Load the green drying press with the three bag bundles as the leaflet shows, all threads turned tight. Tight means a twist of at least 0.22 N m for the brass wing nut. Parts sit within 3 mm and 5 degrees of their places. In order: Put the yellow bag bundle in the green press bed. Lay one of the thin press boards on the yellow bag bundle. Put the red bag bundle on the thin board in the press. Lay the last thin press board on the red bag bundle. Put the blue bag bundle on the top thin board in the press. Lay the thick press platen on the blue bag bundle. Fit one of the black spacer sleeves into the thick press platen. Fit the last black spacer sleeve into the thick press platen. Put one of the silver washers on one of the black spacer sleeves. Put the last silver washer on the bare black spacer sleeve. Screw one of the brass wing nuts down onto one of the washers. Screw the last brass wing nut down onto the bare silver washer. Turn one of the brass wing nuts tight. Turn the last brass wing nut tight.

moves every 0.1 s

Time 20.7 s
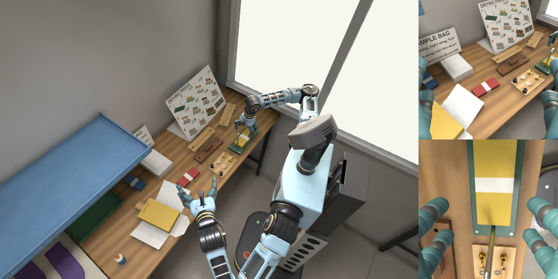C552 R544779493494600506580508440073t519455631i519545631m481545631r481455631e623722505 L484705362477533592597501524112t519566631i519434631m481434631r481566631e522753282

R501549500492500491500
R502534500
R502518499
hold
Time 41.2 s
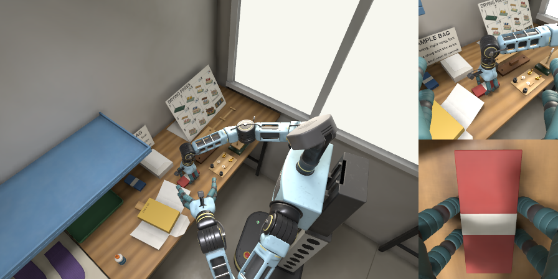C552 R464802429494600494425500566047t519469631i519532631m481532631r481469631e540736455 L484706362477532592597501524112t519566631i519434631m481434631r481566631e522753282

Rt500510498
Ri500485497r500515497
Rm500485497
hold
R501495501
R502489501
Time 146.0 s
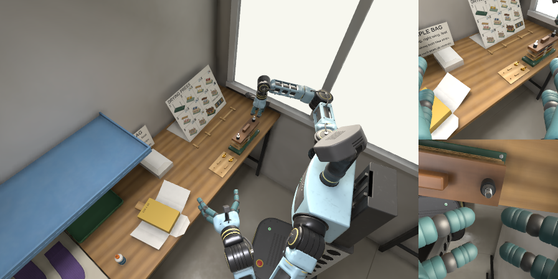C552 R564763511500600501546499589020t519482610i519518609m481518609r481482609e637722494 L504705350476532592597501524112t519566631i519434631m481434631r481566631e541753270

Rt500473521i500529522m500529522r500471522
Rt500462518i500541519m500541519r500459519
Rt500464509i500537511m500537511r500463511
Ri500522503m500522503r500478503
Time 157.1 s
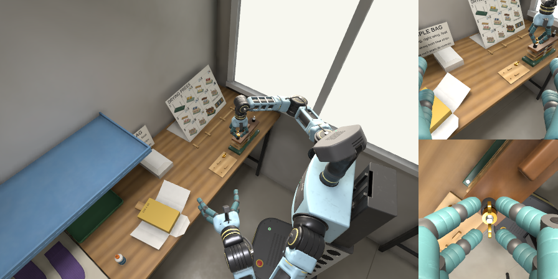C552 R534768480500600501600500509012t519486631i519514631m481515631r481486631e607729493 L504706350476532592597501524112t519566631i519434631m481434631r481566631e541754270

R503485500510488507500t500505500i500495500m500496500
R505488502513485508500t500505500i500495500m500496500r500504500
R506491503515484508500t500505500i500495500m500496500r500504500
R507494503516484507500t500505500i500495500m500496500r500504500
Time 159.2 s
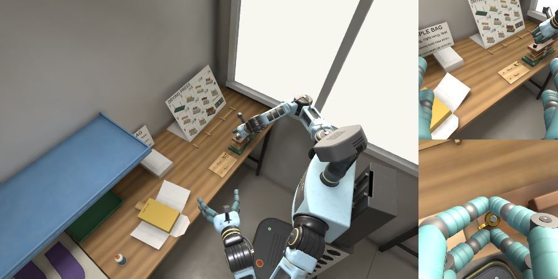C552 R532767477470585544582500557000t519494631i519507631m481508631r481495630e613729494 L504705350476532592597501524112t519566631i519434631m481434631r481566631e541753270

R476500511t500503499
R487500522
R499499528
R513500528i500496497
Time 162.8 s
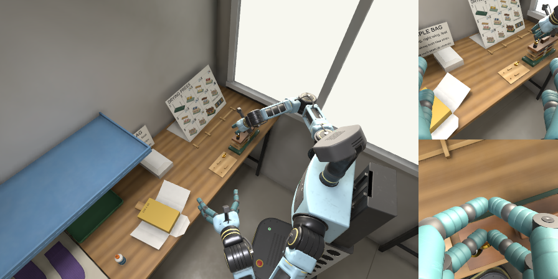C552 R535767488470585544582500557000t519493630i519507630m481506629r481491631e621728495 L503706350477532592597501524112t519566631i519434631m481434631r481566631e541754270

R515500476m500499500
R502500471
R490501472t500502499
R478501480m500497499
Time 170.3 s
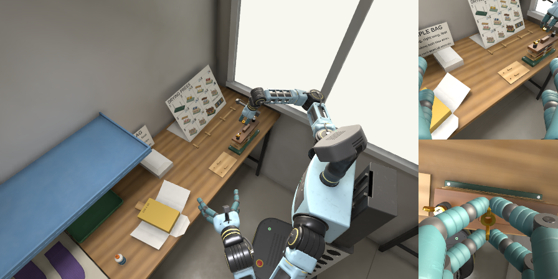C552 R543758496481597516552496586000t519494630i519508630m481506630r481492630e627723496 L504705350477532592597501524112t519566631i519434631m481434631r481566631e541754270

R539498544485532488500
R539501543486529488500
R537506540488525490500
R529512531491518493500t500511495r500518491
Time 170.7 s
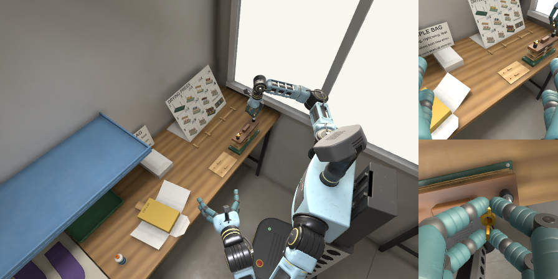C552 R557759510497600503577501564000t519494630i519508630m481506630r481492630e631722495 L504705350476532592597501524112t519566631i519434631m481434631r481566631e541754270

R518516519495510496500
R509514508
R503509502
hold
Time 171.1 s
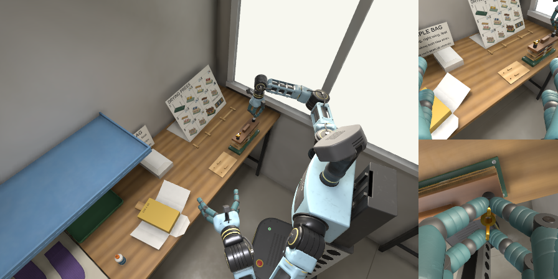C552 R560764514499600500580501559000t519494630i519508630m481506630r481492630e633723495 L504705350476532592597501524112t519566631i519434631m481434631r481566631e541754270

hold
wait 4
R500499498
hold
hold
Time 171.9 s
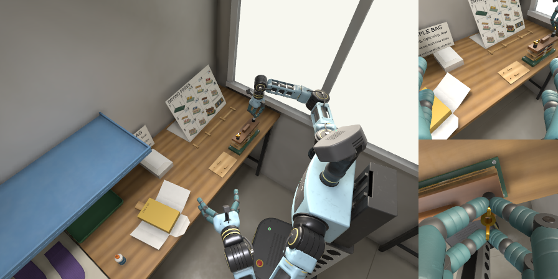C552 R560764513499600500580501560000t519494630i519508630m481506630r481492630e633723495 L504705350476532592597501524112t519566631i519434631m481434631r481566631e541754270

hold
R501499500
R501500501
R501501501
R501501501
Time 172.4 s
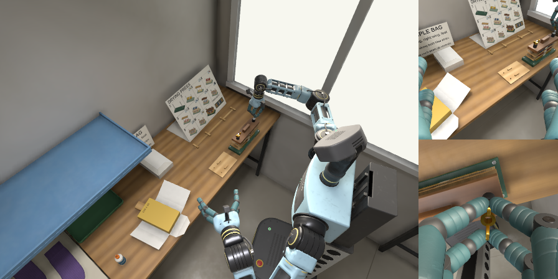C552 R560764514499600500580501560000t519494630i519508630m481506630r481492630e633723495 L504705350476532592597501524112t519566631i519434631m481434631r481566631e541754270

hold
R501501500
R501503499
R501505499
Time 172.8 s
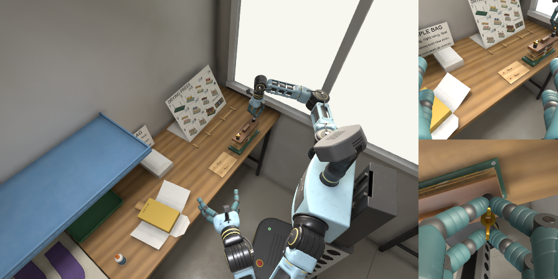C552 R560765514499600500580501560000t519494630i519508630m481506630r481492630e633723495 L504705350476532592597501524112t519566631i519434631m481434631r481566631e541754270

R500505499
R500505500
R500505500
R501505499
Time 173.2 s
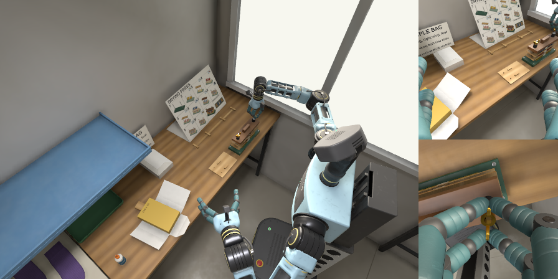C552 R559767514499600500580501560000t519494630i519508630m481506630r481492630e633723495 L504705350476532592597501524112t519566631i519434631m481434631r481566631e541754270

R501505499
R501506499
R501505500
R501503500
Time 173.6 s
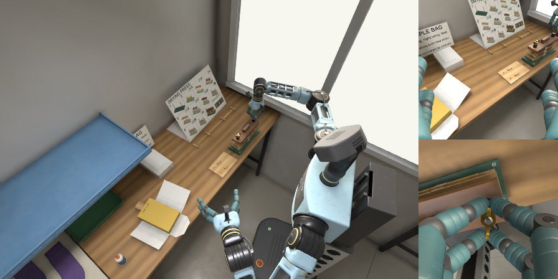C552 R560769514499600500580501560000t519494630i519508631m481506630r481492630e634724495 L504705350476532592597501524112t519566631i519434631m481434631r481566631e541754270

hold
hold
hold
R500500499500523500500
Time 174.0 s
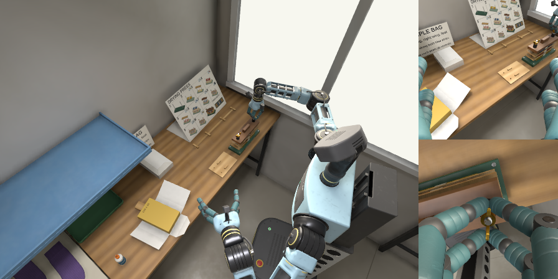C552 R560769514499600500581501559000t519494630i519508630m481506630r481492630e634724495 L504705350476532592597501524112t519566631i519434631m481434631r481566631e541753270

R500500499500546500500
R500500499500563500500
R500500500500564500500t500508496i500485493m500486493r500513493
R500500499500547500500t500503499i500495498m500495498r500505498
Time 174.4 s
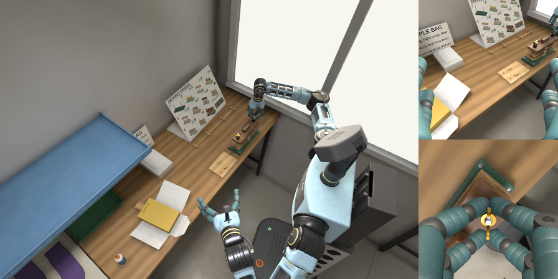C552 R560769514499600500600501495000t519494630i519508631m481507631r481492630e634724495 L504705350476532592597501524112t519566631i519434631m481434631r481566631e541753270

Rt500499500i500501500m500501500r500499500
Rt500497500i500503500m500503500r500496500
Rt500495500i500505500m500504500r500494500
Rt500493500i500506500m500505499r500493500
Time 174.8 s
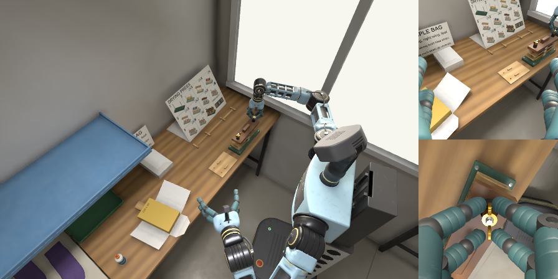C552 R559769514499600500598501482006t519490631i519512631m481511631r481488630e634724495 L504706350476533592597501524112t519566631i519434631m481434631r481566631e541753270

R501500500m500506499r500496500
Ri500502500m500503500r500498501
R502499500
R501494499i500499500
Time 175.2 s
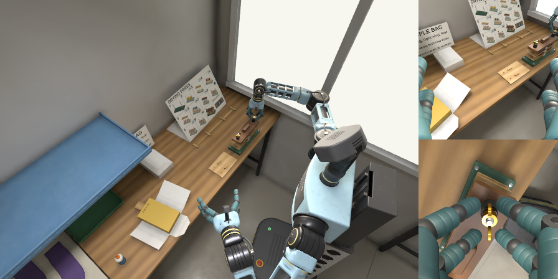C552 R560769514499600500598501482014t519485631i519515631m481515631r481485631e634724495 L504705350476532592597501524112t519566631i519434631m481434631r481566631e541753270

R501489499502499500500t500504500i500495500m500496500r500505500
R501485499507495501500
R503484499512491502500t500504500i500495500m500495500r500505500
R505486499516489502500t500504500i500495500m500496500r500505500
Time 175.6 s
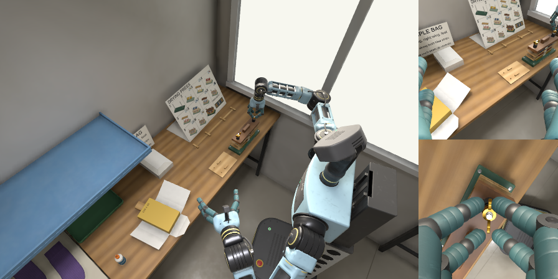C552 R560765514498600509599503488005t519489631i519510631m481511631r481490631e635723495 L504706350476533592597501524112t519566631i519434631m481434631r481566631e541754270

R507490499518488502500t500504500i500495500m500496500r500505500
R507494500518488501500t500504500i500495500m500495500r500505500
R508496500518488500500t500504500i500496500r500504500
R508498500518488500500t500501499i500498499m500498499r500502499
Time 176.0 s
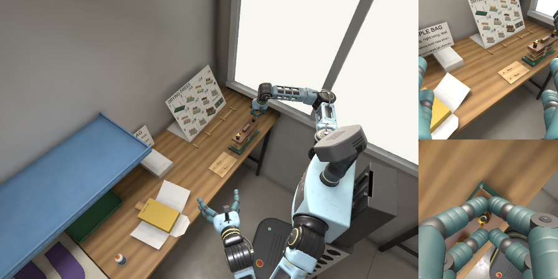C552 R562762515494595530600505503000t519493631i519507632m481507631r481494632e640722494 L504705350476532592597501524112t519566631i519434631m481434631r481566631e541753270

R508500500518488499500t500505498i500491496m500492496r500509496
R508503499518489498500t500504498i500494497m500494497r500507497
R506507499518490498500t500504499m500495498
R504510499513492499500
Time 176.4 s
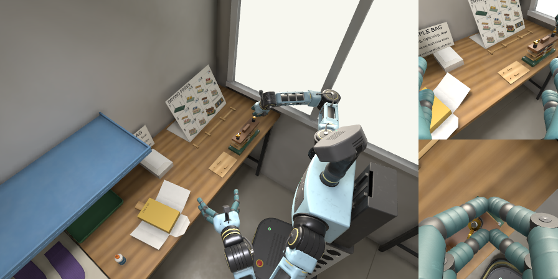C552 R564764515491587549599501517000t519493631i519506631m481507631r481495631e645721492 L504705350476532592597501524112t519566631i519434631m481434631r481566631e541753270

R501513497508495499500
R494509493
R485505488
R477502489t500503499i500495498r500505498
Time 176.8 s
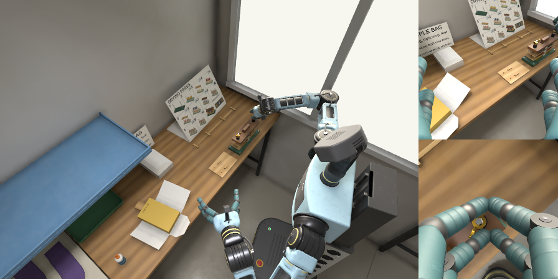C552 R561767513490585552598499520000t519494631i519506631m481508631r481496631e644722493 L504705350476532592597501524112t519566631i519434631m481434631r481566631e541753270

R472500494t500502499m500495498
R475500506r500503498e475504505 Le500500500
R481500515m500495498
R490499515
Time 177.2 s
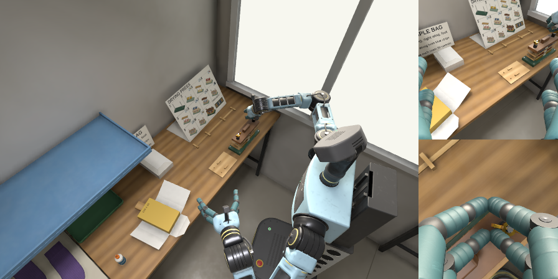C552 R553767515490585552598499520000t519493631i519506631m481508631r481495631e635724495 L503706350476532592597501525112t519566631i519434631m481434631r481566631e541753270

hold
hold
Ri500496498
Rr500504498
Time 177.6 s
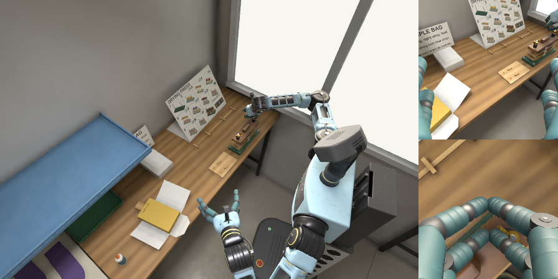C552 R552767516490585552598499520000t519493631i519506631m481507631r481494631e634724495 L504706350476532592597501524112t519566631i519434631m481434631r481566631e541753270

Rm500497498
R503500505
R507500514500499501500t500502499
R514499519
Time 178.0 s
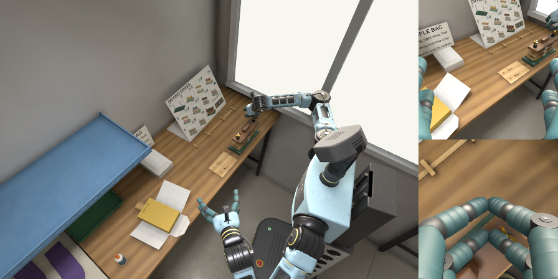C552 R553767518489585552598500520000t519493631i519506631m481506630r481494631e635724495 L503706350476532592597501524112t519566631i519434631m481434631r481566631e541753270

R523500519r500504498
R530501511
R533502502r500505498
R529502490m500501501
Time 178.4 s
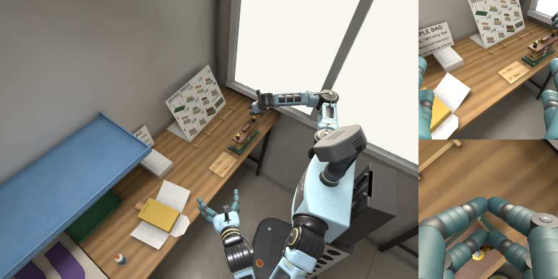C552 R563767522489585552598500521000t519493631i519506631m481506629r481493631e644722493 L504706350477532592597501524112t519566631i519434631m481434631r481566631e541754270

R519500479m500499500
R505500474
R492500473
R481501478
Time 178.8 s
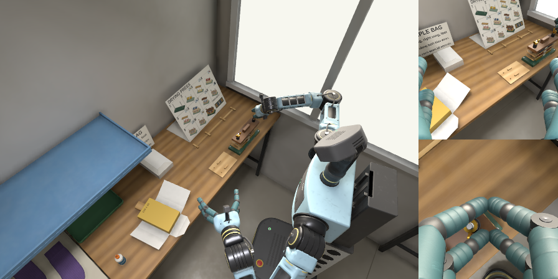C552 R564767514489585552598501520000t519493631i519506631m481507630r481495630e647721492 L504705350476532592597501524112t519566631i519434631m481434631r481566631e541753270

R472500486
R470500498
R472500509t500501499
R482500519
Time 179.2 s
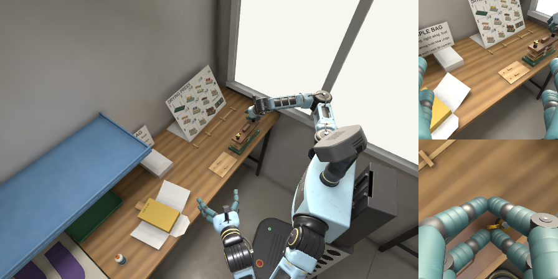C552 R554767514489585552598500521000t519493631i519506631m481509631r481495630e637724494 L503706350476532592597501525112t519566631i519434631m481434631r481566631e541753270

R495499525r500502499
R509500526t500502499i500497498
R521500521
R529501513m500499499
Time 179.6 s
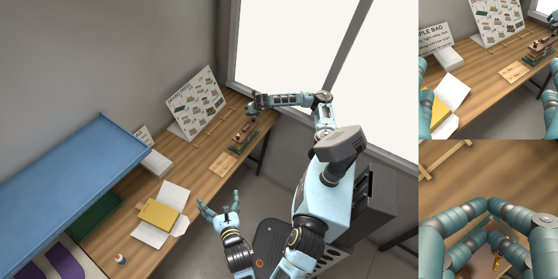C552 R556767521489585552598500521000t519493630i519506630m481504629r481492631e638723494 L503706350476532592597501525112t519566631i519434631m481434631r481566631e541753270

R533501504
R531502493r500505498
R523501482
R509500474
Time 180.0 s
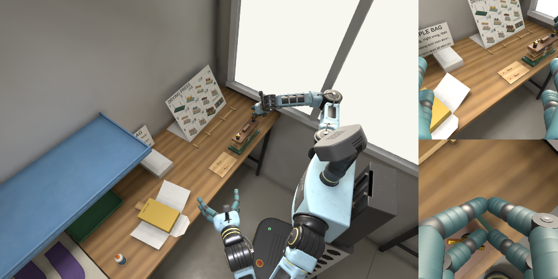C552 R565767519488584552598501521000t519493630i519506630m481506629r481492631e648721492 L504705350477533592597501524112t519566631i519434631m481434631r481566631e541754270

R495500472
R483501476
R474501484
R470500495i500496499
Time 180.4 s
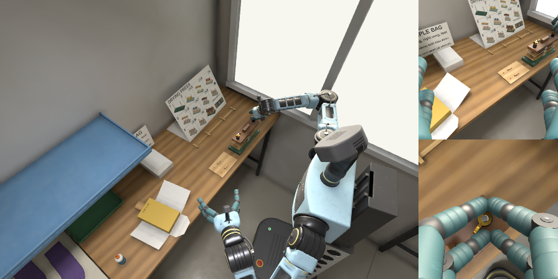C552 R560767512489585552598500521000t519493630i519506630m481508630r481496630e643722493 L504705350476532592597501524112t519566631i519434631m481434631r481566631e541753270

R471500507
R480500517
R492500524
R506499526
